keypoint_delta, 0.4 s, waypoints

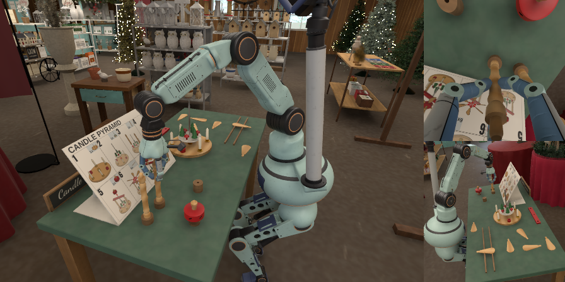R -177 486 656, 0 100 1, -51 0 -86, 11, tips 0 -13 145, 13 7 146, -11 7 146. Base. Camera 624, 1 47 88, 100 -2 0

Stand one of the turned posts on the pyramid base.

R500476500509500515491500485t500528481i466480469m535480468 B500500500
